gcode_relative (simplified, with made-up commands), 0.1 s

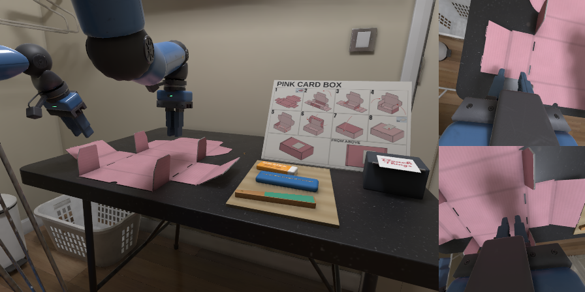R 509 -90 107, -5 0 -100, -1 -100 0, 15. L 406 166 107, 49 1 -87, 0 -100 -1, 32. Base. Camera -118 -476 259, 90 35 -26, 36 -93 1

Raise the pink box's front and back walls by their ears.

T1 G91 G1 X15.4 Y-7.5 Z1.2 A0.0 B1.5 C0.0 S32.0
T2 G91 G1 X-10.2 Y-10.5 Z0.4 A0.1 B-4.3 C-0.1 S32.0
